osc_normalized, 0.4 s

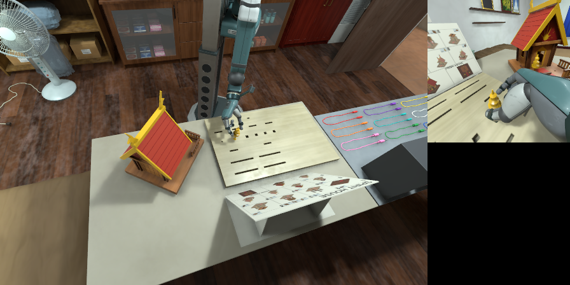R 176 -634 884, 57 -42 -71, -59 -81 0, 27, tips 15 18 125, 15 75 126, 6 44 74. Base. Camera 153 -1187 1588, -7 54 -84, 97 25 8

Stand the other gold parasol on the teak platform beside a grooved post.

[0.000, 0.000, 0.000, 0.000, 0.000, 0.000, 0.63, 0.000, 0.031, 0.000, 0.000, -0.047, 0.000, 0.000, 0.000, 0.000, 0.000, 0.000, 0.000]
